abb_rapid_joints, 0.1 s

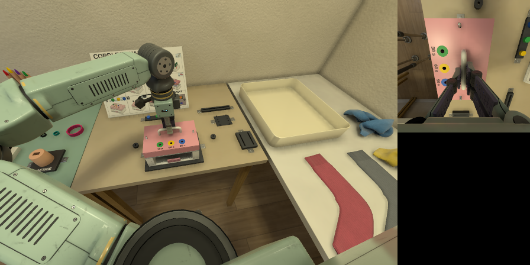R joints -57 111 80 118 68 89 -145, 632 -43 133, 1 1 -100, 99 -14 1, 8. Torso joints 619. Base. Camera 230 -25 547, 63 -21 -75, -31 -95 0
MoveAbsJ [-57.1,111.1,79.5,118.5,67.5,88.7,-145.0], vmax, fine, tool0;
g_MoveTo 8.4;
Set_torso [619.4];
Set_base [0.0,0.0,0.0];

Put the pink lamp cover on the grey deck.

MoveAbsJ [-57.0,111.3,79.7,118.5,67.7,88.8,-145.3], vmax, fine, tool0;
g_MoveTo 19.6;
Set_base [-0.1,0.1,0.0];
